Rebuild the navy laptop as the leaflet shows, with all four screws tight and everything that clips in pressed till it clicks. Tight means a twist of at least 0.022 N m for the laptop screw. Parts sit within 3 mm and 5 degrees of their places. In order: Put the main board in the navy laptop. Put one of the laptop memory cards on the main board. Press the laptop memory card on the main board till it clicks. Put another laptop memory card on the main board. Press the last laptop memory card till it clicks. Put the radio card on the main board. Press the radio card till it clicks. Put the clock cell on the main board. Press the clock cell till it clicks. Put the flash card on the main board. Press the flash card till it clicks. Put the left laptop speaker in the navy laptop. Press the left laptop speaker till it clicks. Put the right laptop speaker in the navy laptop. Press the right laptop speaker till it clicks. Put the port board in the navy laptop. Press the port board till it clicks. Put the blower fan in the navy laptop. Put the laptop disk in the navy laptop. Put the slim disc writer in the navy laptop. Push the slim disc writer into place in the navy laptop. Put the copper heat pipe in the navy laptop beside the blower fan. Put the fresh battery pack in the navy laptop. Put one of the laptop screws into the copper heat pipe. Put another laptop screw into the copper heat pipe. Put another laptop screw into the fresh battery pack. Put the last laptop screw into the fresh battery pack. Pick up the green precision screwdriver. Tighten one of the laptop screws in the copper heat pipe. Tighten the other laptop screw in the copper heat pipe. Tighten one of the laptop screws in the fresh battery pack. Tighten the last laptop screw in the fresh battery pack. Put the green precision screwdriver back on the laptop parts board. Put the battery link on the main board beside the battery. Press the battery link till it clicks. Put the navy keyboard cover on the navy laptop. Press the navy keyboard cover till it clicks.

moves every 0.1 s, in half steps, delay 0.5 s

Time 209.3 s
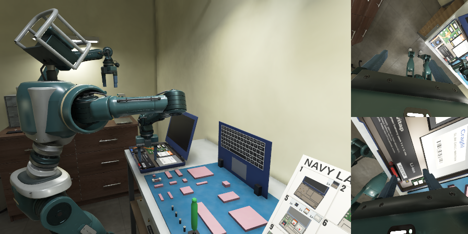C512 R463608494500600501598500519059e497525433 L391520592501600500578500438110e321480566

R547500378498526499500
R547500378497526501500
R548500376497528501500
R548500376498528499500
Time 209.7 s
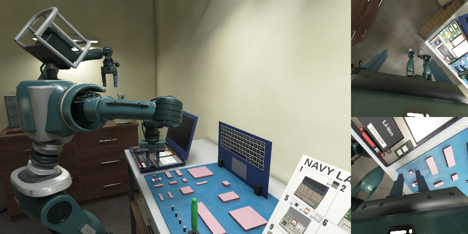C512 R473607469500600501600500500023e488529398 L391521592501600500578500438110e321480566

R547502378498528499500
R545500382498526499500e410504456
R539500399498522499500e430508470
R531504419500518500500
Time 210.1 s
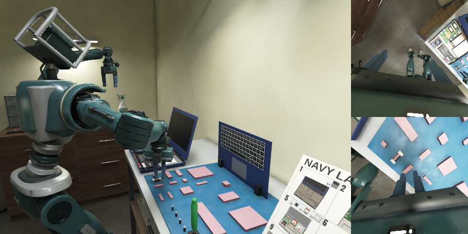C512 R482607444500600501598501481020e465535373 L391521592501600500578500438110e321480566

R518512453500512500500
R508520480
R502516496
hold
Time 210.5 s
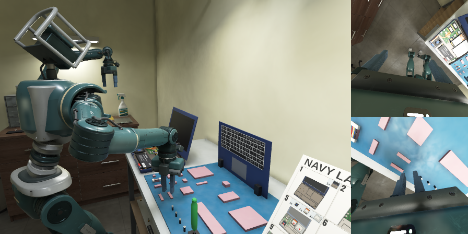C512 R491607420500600500593500463020e446536362 L391520592501600500578500438110e321480566

hold
hold
hold
hold
